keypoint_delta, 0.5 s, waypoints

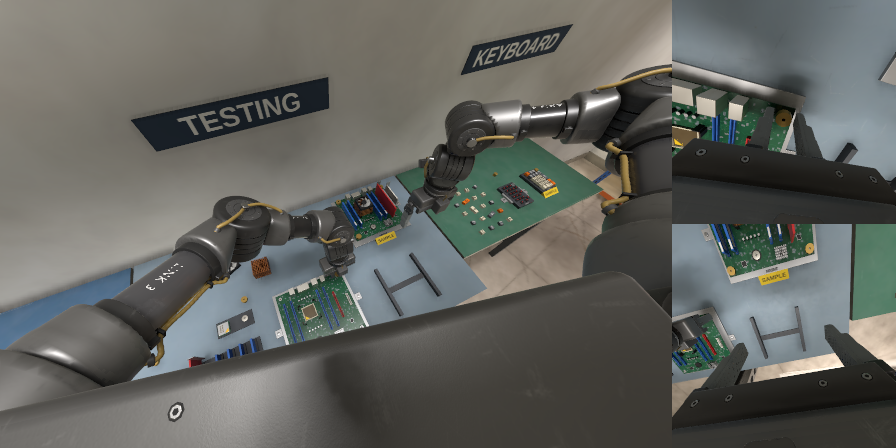R 251 546 382, 0 100 1, 91 0 41, 108. L 4 771 294, 0 100 -1, 89 0 45, 28. Base. Camera 814, 0 84 55, 100 0 0

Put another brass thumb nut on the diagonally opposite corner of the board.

R500500500 L480468496 B500500500
